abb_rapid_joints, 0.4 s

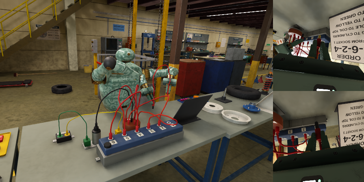R joints 138 2 -114 111 88 -77 130, 528 58 175, 70 13 -70, -18 98 1, 15. L joints 125 82 -94 132 115 -65 26, 480 238 221, 50 -50 -71, 71 71 0, 11. Torso joints 210. Base. Camera 1447 -627 627, -82 48 -31, 49 87 6
T_ROB_R: MoveAbsJ [138.2,2.2,-114.1,111.2,87.9,-76.7,130.5], vmax, fine, tool0;
T_ROB_R: g_MoveTo 15.4;
T_ROB_L: MoveAbsJ [125.2,81.5,-94.5,132.1,115.3,-64.8,25.7], vmax, fine, tool0;
T_ROB_L: g_MoveTo 11.2;
Set_torso [210.4];
Set_base [0.0,0.0,0.0];

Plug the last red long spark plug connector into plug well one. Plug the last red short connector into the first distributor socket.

T_ROB_R: MoveAbsJ [132.5,1.8,-114.3,98.4,86.3,-72.7,118.4], vmax, fine, tool0;
T_ROB_R: g_MoveTo 0.0;
T_ROB_L: MoveAbsJ [125.3,83.4,-94.1,132.7,116.3,-65.6,24.9], vmax, fine, tool0;
T_ROB_L: g_MoveTo 0.1;
Set_base [0.0,0.1,0.0];
